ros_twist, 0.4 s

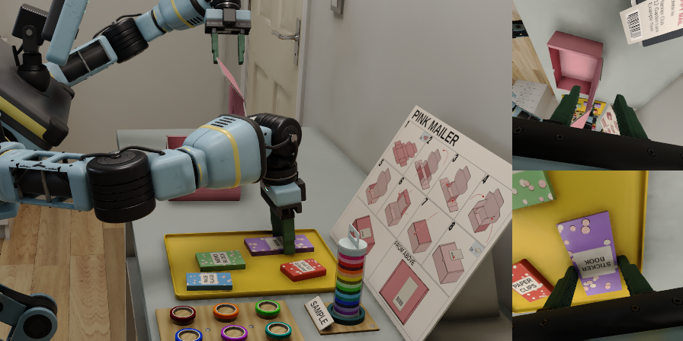R 646 -337 19, 13 -1 -99, -7 100 -2, 60. L 620 226 251, -3 -54 -84, 100 -4 -1, 51. Base. Camera 330 -1576 599, 19 92 -33, 98 -19 5

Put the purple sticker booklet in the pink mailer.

right_twist: {linear: {x: 0.000, y: 0.000, z: 0.000}, angular: {x: 0.00, y: 0.00, z: 0.00}}
right_gripper: {position: 0.055}
left_twist: {linear: {x: 0.000, y: 0.000, z: 0.000}, angular: {x: 0.00, y: 0.00, z: 0.00}}
left_gripper: {position: 0.051}
cmd_vel: {linear: {x: 0.000, y: 0.000}, angular: {z: 0.000}}
